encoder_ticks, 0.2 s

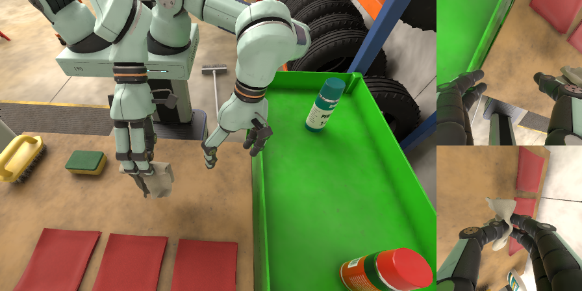R joints -65 66 -33 77 -21 40 43, 642 242 952, 53 2 -85, 85 3 53, 0, tips 0 -10 176, 15 7 178, -15 7 178. L joints 70 82 107 100 136 -134 22, 568 437 908, 12 -14 -98, 55 -81 18, 100, tips 0 62 177, 15 -60 178, -15 -60 178. Torso joints 491. Camera 872 433 1345, -60 -6 -80, -8 100 -2
1305,2795,1676,2922,1809,2506,2535,0,0,-10,176,15,7,178,-15,7,178,2843,2985,3266,3189,3600,524,2299,100,0,62,177,15,-60,178,-15,-60,178,491

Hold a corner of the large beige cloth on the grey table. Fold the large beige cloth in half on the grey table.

1324,2788,1696,2904,1829,2540,2534,0,0,16,161,15,-14,167,-15,-15,167,2843,2985,3267,3189,3600,524,2298,100,0,62,177,15,-60,178,-15,-60,178,491
